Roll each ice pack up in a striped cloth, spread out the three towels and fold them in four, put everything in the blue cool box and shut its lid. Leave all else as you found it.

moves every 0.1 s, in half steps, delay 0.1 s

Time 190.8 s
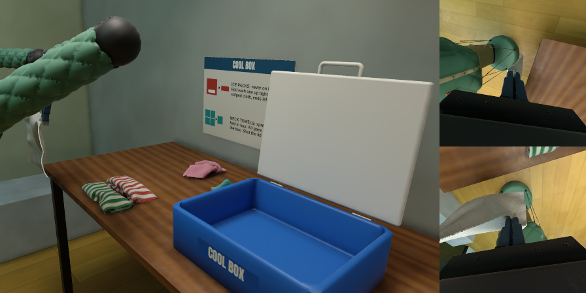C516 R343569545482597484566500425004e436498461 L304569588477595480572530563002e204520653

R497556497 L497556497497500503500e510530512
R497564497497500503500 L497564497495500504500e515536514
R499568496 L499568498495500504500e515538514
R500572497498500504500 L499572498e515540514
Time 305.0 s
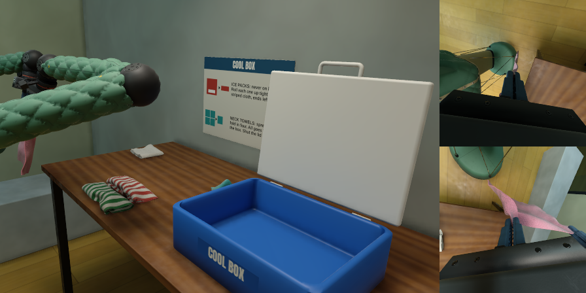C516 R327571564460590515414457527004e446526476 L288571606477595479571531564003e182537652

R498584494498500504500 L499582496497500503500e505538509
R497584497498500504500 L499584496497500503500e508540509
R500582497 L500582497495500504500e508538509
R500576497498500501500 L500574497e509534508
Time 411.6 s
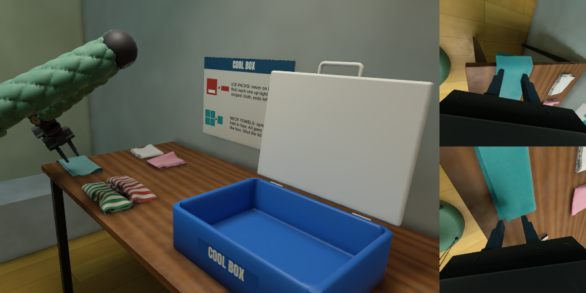C516 R349616582534590528571456556037e422502510 L311617630535590527570456556037e172559651

hold
R506494489500500500503 L500496500496496501503
R513490481498498501505 L500496506489490502506
R523486472495498504500 L499498508483484502500
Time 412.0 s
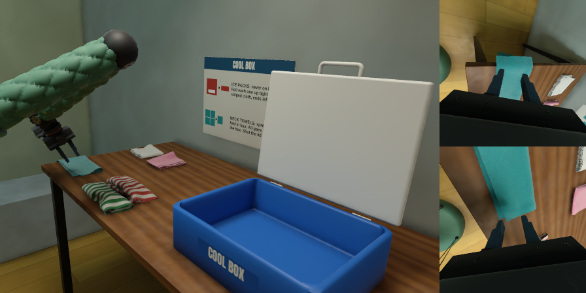C516 R349615581534590527571456556042e422502509 L311617630534591525569458559042e172559651

R529484467495500507500 L498498513479478503504
R532482464495500507500e530502440 L499500514474476504500
R534482463495500507505e527500440 L499500514473476502503
R534482463494500505500 L498500513473476502500
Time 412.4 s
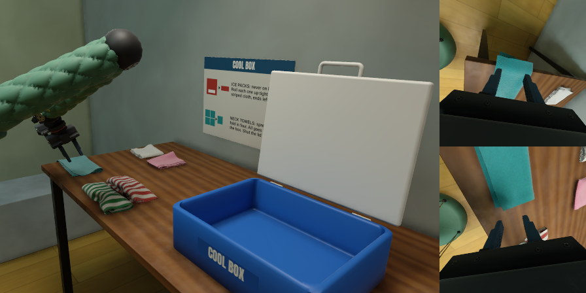C516 R356613575530592524572462558047e428502498 L311617633529595515559471575050e172559651

R531484463494500505500 L499498511474476504504
R532486464495498507500 L502500511474476504500
R534486463495498507504 L502500509474476504503
R534486463495500504500e521508439 L501498510476476503500
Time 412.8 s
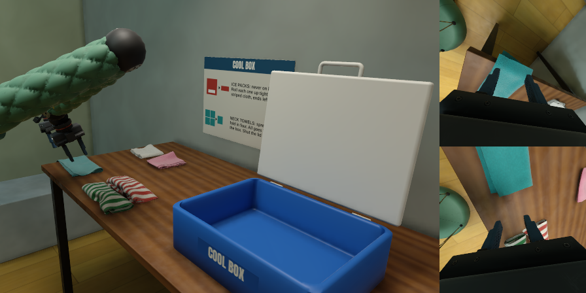C516 R362610567525595521573467560051e434503484 L311618636525597501545488588057e172559651

R533486461495500504503e517508440 L501498510476476503504e505500503
R531488463494500505500e520514440 L501498507473476502500
R534488463495500507500e519516436 L502498506473478502503
R535490461495500507500 L505500506474476504500
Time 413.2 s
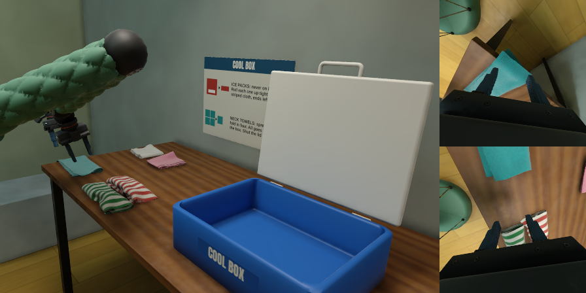C516 R369607560521596517574472561054e438504469 L311618638524596486528507596064e172559651

R533492461494498505505 L505500503476476503504
R534494463494498505500 L505500503476476503500
R534494463495500507500 L504500505474478504503
R534494460495500507500e510526441 L505500503473476502500
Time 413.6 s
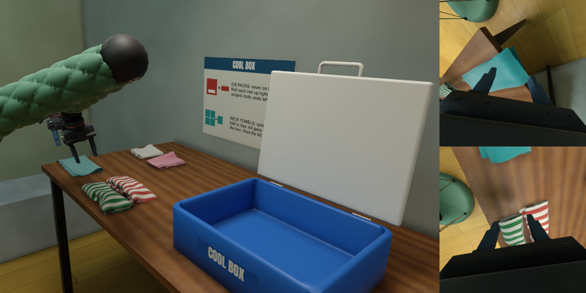C516 R377606552517598514575478563059e442508455 L312619640526593473511525596071e172561651

R534496460494500505505e510520441 L508498501474476501500
R533498461494498505500e508524445 L507502499476476503500
R533498461495498507503e507528444 L506508500474476504504
R535498461495500507500 L508514501473476502500
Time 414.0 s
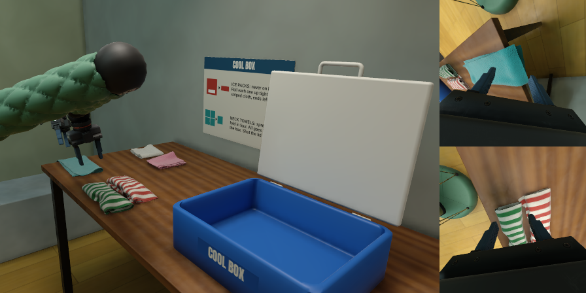C516 R384606544512599510575484564067e444513440 L313620641530587461494543590075e172563651

R535498461494500505500 L508518501474478501500
R535500461494500505500e509548447 L507522499476478503500
R535498461494500505505e511560445 L507526499474476504504
R534498460494500508500 L508530501474476504500
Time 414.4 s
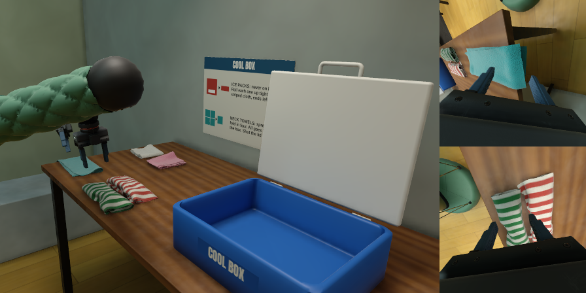C516 R391606537508599507575490565072e445520426 L315624641536579450479559578079e171567651

R534498460494498508503 L509532498476476503500
R534498460494498505500 L509534498474476501500e507520502
R531498463494500505500 L509534498476478503503
R526498469495500504500 L507530499480482501500
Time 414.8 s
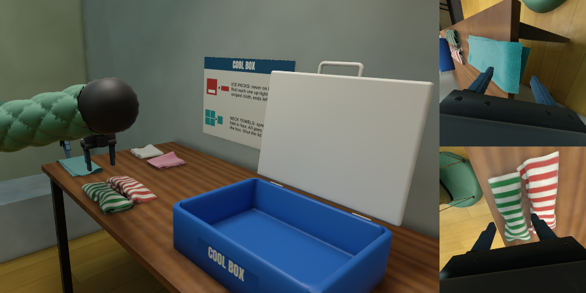C516 R398606529503600502575497566075e445530413 L317632641543570443465572560082e171571650

R520498477497500503500 L504522499486486502500
R511498488498500501500 L502508499493492501500
R503498495
hold
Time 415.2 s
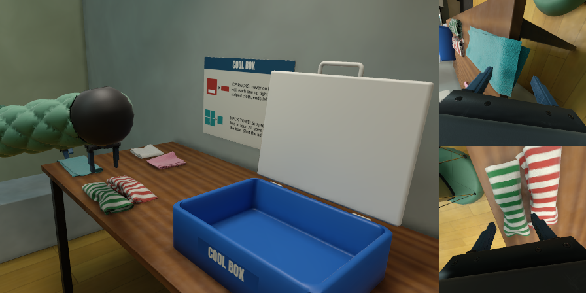C516 R402606525500600500575500566075e444534407 L318636641547565440459576551082e170573650

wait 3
L503500495499500498503
L506504489499500498509
L512508484
L516510478500500500511
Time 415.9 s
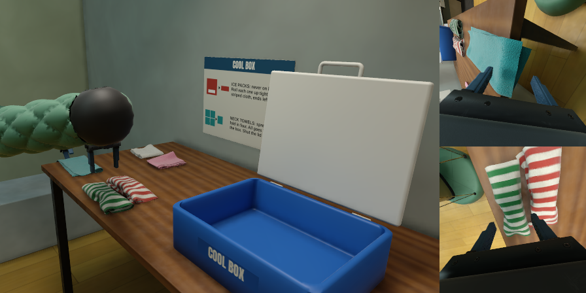C516 R402606525500600500575499566075e444534406 L319636640548564440460577550083e171574650

L517510477
L516506478
L517502477
L516500476e521500509
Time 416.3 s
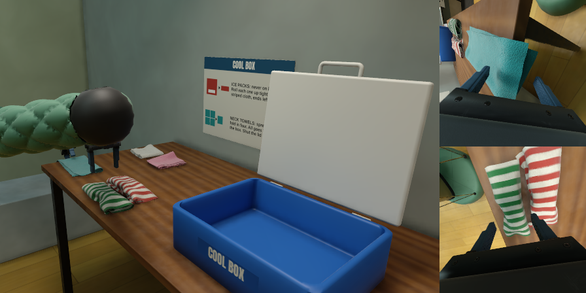C516 R402606525500600500575499566075e444534407 L323639636548564440460577550094e174575652

L514500477e523502509
L513498481500500500496e521500509
L506498489
R499496498 L500492497500500500486
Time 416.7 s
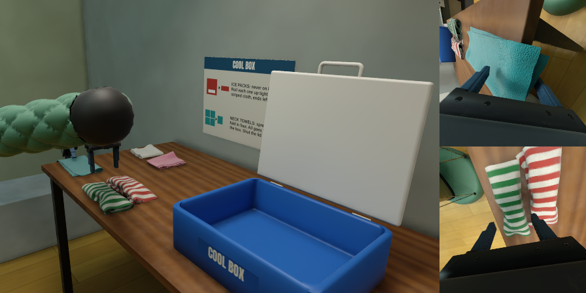C516 R402606525500600500575499566075e444534407 L326639631548564440460577550094e177575653

L492486507
L489482512500500500487
L488480513
L489482512500500500483
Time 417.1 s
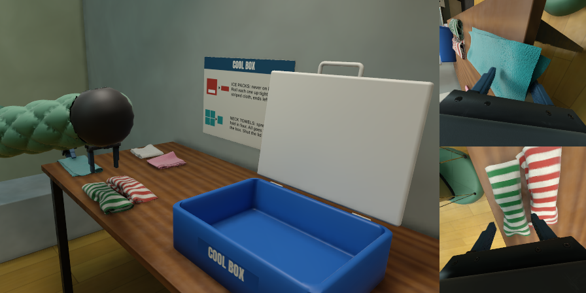C516 R402606525500600500575499566075e444534406 L325637632548564440460577550067e176574652

L488482513
L488484510500500500482
L489482509
L494482505500500500490
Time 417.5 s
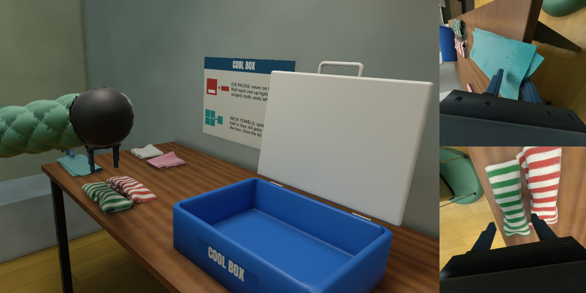C516 R402606525500600500575499566075e444534406 L323634635548564440460577550032e174573652

L497482503
L497486500
hold
hold
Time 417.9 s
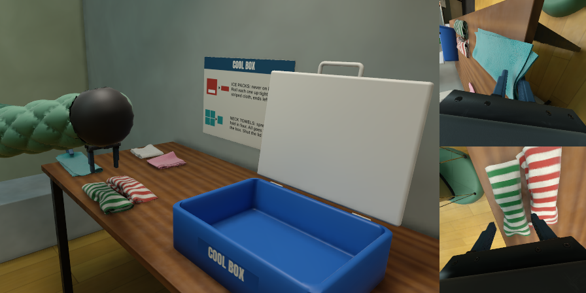C516 R402606525500600500575499566075e444534406 L322631636548564440460577550022e173572651

hold
L497500503502500499478
L495502504
hold
L497498500
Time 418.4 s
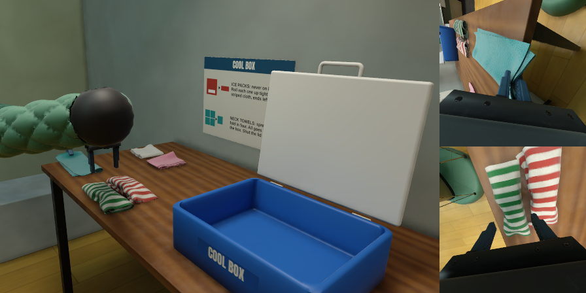C516 R402606525500600500575499566075e444534406 L321632637548564440460577550004e172573651

hold
hold
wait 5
L497498497
hold
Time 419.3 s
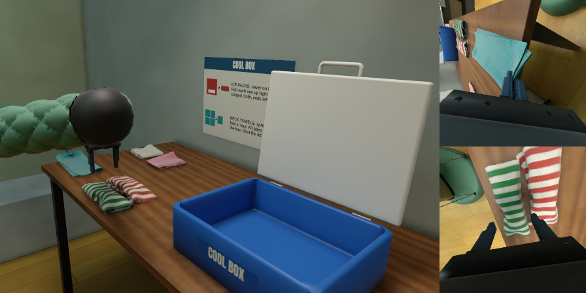C516 R402606525500600500575499566075e444534406 L321632637548564440460577550004e172573651

hold
hold
R499508498
R499520498
R499532498
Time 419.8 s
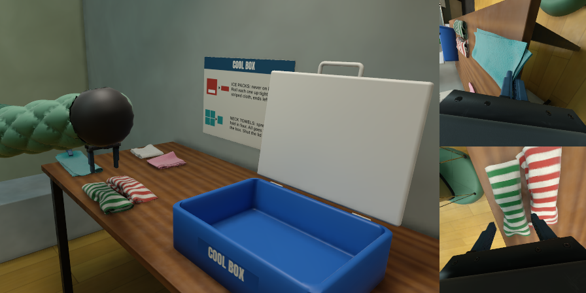C516 R402607525500600500575499566075e444535407 L321632637548564440460577550004e172573651

R500542500e511528519
R502546499
R500550497
R499548498500500500500
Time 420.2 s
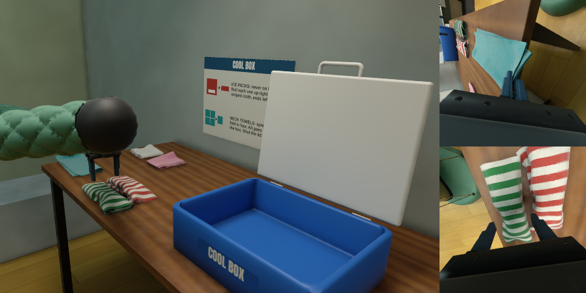C516 R402616525500600500575500566075e445540408 L321632637548564440460577550004e172572651

R499548498
R499546498
R499544498
R499538498
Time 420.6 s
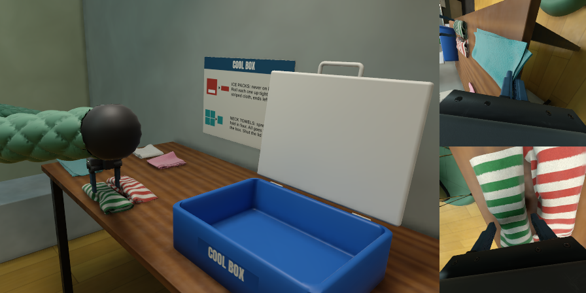C516 R402626525500600500575500566075e447543410 L321632637548564440460577550004e172572651

R499526498
R499512498
hold
hold
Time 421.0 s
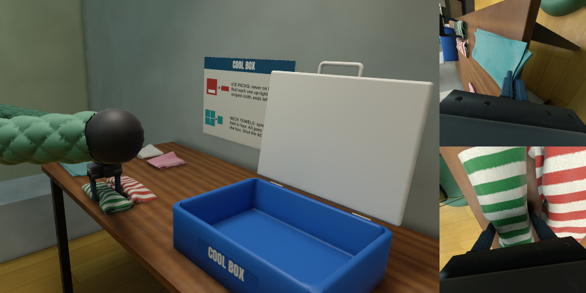C516 R402632525500600500575500566075e447546412 L321632637548564440460577550004e172572651

hold
R499498498
R499498498500500500476
hold
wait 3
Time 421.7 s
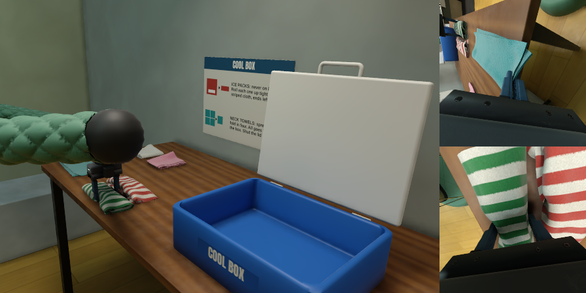C516 R402633525500600500575500566055e447546412 L321632637548564440460577550004e172572651

hold
R499498498500500500490
R499498498500500500490
R499498498500500500490
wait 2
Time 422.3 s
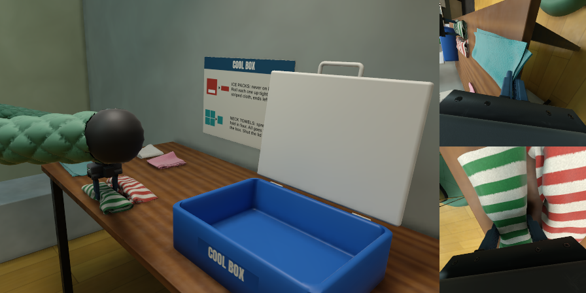C516 R402632525500600500575500566054e447546412 L321632637548564440460577550004e172572651

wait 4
R500488497 L500492497501498502500
R500476497 L502486496504498502500
R499462496 L503478495507500505500
R500452494 L505474493508500506500
R502446493 L506474489511500509500
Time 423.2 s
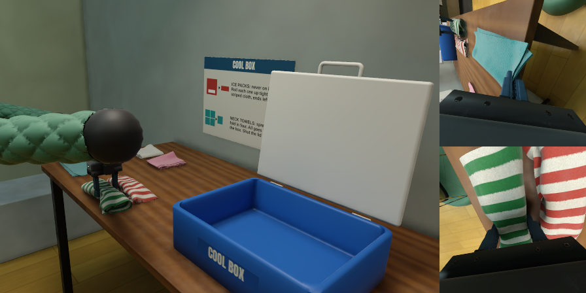C516 R402628525500600500575500566054e447545410 L322630637547566442458575552004e172571651

R505444493 L506476489512500511500
R506446492 L508476488513500509500
R506446492500502500500 L508478488513500509500e529476512
R512446490500510500500 L509478487512500511500e530474514
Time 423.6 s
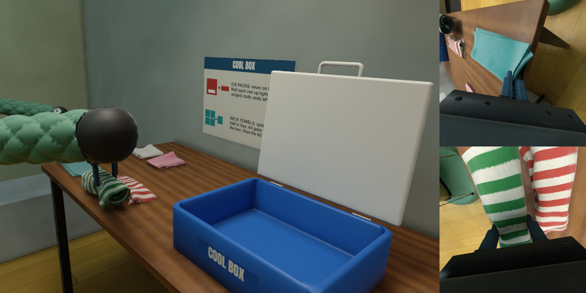C516 R403618523500600500575500566054e445543406 L323625635543574448454567558004e175567652

R521442484500518500500 L509476487512500511500
R533440477500520500500 L508480485513500509500
R545436469500522500500 L510480484515500511500
R556436464500522500500 L510480484513500512500
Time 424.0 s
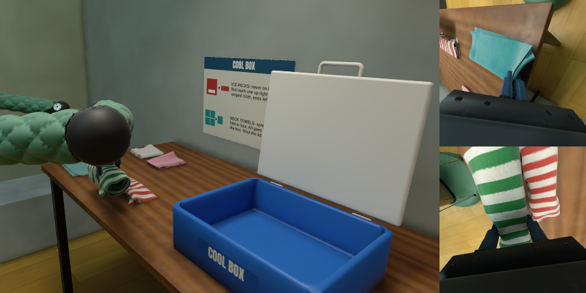C516 R408606520500600500582500557054e443543399 L325621632537581455449558563004e179562654

R564436461500524500500 L511478485513500512500
R571438457500524500500 L511480485515500511500
R574444454499522498500 L508480485515500511500
R577452454499522498500 L508480485515500511500
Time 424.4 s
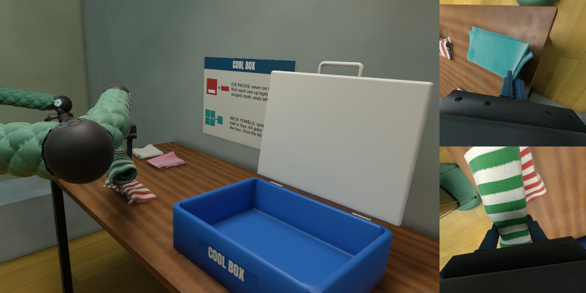C516 R421594512499600501590500543054e438548387 L328617629530588464444547569004e186557656

R577458454499524498500 L509478487516500512500e546468510
R574470457499524498500e485512473 L511480485515500514500e552464511
R574480460500526500500 L510480484513500512500
R574484463500526500500 L510482484515500511500
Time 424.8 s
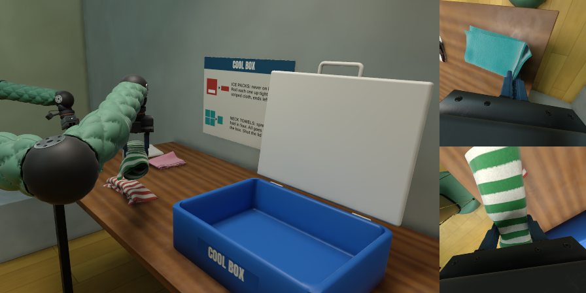C516 R438586503500600500596500527054e434553379 L330613626522594473441535573004e193551658

R576490463499528498500 L510484484515500511500
R579490466499528498500 L510488484515500511500
R585490466500530500500 L510490484515500511500
R585490466499530498500 L511492485516500512500
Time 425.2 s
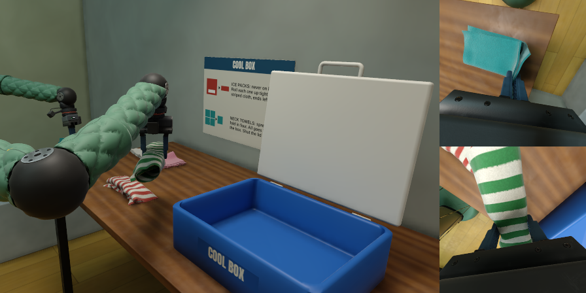C516 R455584495499600500600501507054e431557374 L333611622514598483438522576004e202545659

R588492464500530497500 L511496482516500515500
R589492465500530497500 L513496481517500514500
R589492465500528500500 L513494481516500512500
R586490465500528500500 L513494481516500512500
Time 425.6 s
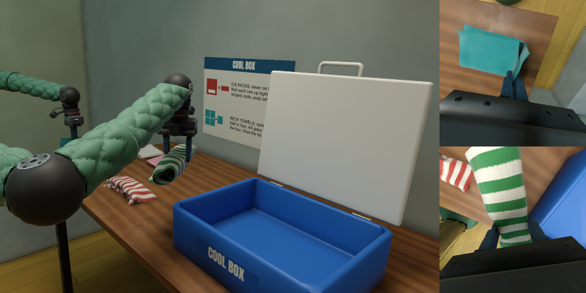C516 R474583488500600500599500485054e430559373 L336610619505600495437507577004e214539659

R584490462500528497500 L513496481516500512500e571472497
R579492460500530497500 L513496481516500512500e571468494
R577494460500530500500 L510494481516500512500
R572494458500530500500e506486513 L510496481516500512500
